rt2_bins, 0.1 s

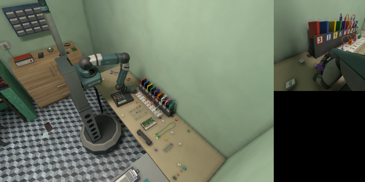R 497 -62 13, 55 39 -73, 58 -82 0, 3, tips 18 35 105, 18 61 108, 6 45 62. Base. Camera -174 -1052 1249, 41 55 -73, 82 -58 1

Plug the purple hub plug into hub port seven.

0 128 128 125 128 128 128 254 128 129 127 128 127 127 128 128 129 128 128 128
